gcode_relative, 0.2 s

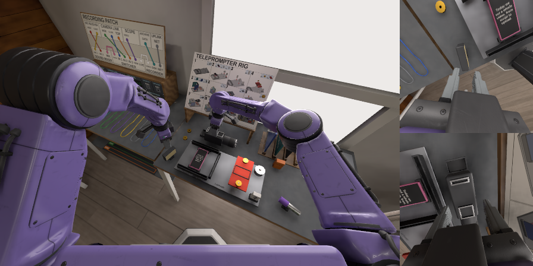R 643 -95 913, 7 -4 -100, 90 -43 8, 67. L 520 158 957, -1 1 -100, -91 -43 0, 29. Base. Head 0 52. Camera 126 0 1529, 62 0 -78, 0 -100 0

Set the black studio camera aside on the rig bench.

T1 G91 G1 X-0.7 Y-0.4 Z-19.2 A0.5 B0.0 C0.0 S66.8
